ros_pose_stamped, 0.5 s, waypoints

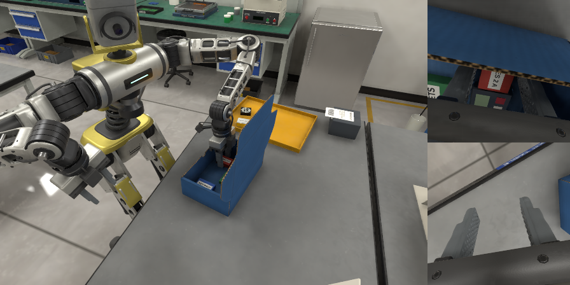R 279 -312 188, 0 28 -96, 0 96 28, 50. L 378 110 20, 11 1 -99, -6 100 0, 49. Base. Camera 752 -517 702, -43 64 -64, 83 56 1
right_pose: {position: {x: 0.2786, y: -0.3119, z: 0.1883}, orientation: {x: 0.002, y: -0.990, z: -0.142, w: 0.002}}
right_gripper: {position: 0.0497}
left_pose: {position: {x: 0.3776, y: 0.1105, z: 0.0200}, orientation: {x: -0.031, y: 0.998, z: 0.003, w: 0.055}}
left_gripper: {position: 0.0489}
base: {forward: 0.0000, left: 0.0000, turn_left: 0.000}

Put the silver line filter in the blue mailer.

right_pose: {position: {x: 0.2786, y: -0.3116, z: 0.1884}, orientation: {x: 0.002, y: -0.990, z: -0.142, w: 0.002}}
left_pose: {position: {x: 0.3776, y: 0.1201, z: 0.1097}, orientation: {x: -0.031, y: 0.998, z: 0.003, w: 0.055}}
